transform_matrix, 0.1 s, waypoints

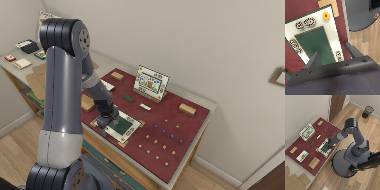R 375 159 36, 1 0 -100, -100 1 -1, 88. Base. Camera 61 -285 764, 58 43 -69, 59 -81 -1
matrix: -0.007 -1.000 0.013 0.375 -1.000 0.007 -0.001 0.159 0.001 -0.013 -1.000 0.036; gripper: 0.088
base: 0.000 0.000 0.000

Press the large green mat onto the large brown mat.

matrix: -0.003 -1.000 0.006 0.374 -1.000 0.003 0.000 0.159 0.000 -0.006 -1.000 0.035
